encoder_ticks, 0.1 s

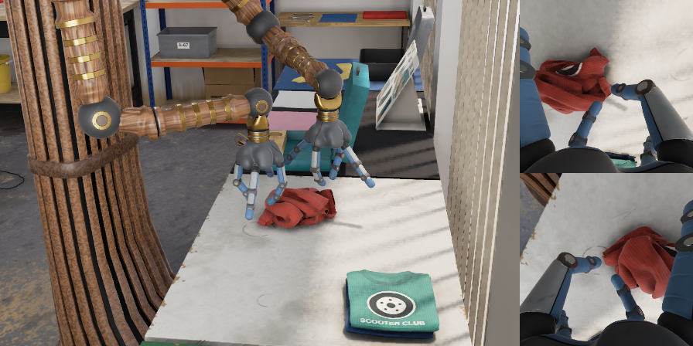R joints 60 7 -101 95 6 -94 30, 457 8 82, 0 0 -100, 98 18 0, 33, tips 0 -26 179, 145 0 158, 0 27 179, -146 0 158. L joints 47 40 -97 86 40 -82 -60, 610 151 109, 0 0 -100, 28 96 0, 32, tips 0 26 179, 145 0 158, 0 -26 179, -144 0 159. Torso joints 648. Base. Camera 1160 -1630 911, -36 85 -39, 92 38 -3
2732,2124,904,3127,2121,982,2394,33,0,-26,179,145,0,158,0,27,179,-146,0,158,2580,2508,942,3022,2508,1115,1363,32,0,26,179,145,0,158,0,-26,179,-144,0,159,648,0,0,2048

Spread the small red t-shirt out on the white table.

2718,2115,924,3103,2112,1002,2385,33,0,-26,179,146,0,158,0,27,179,-145,0,158,2575,2504,942,3006,2505,1127,1359,32,0,26,179,146,0,157,0,-26,179,-147,0,157,648,0,0,2048
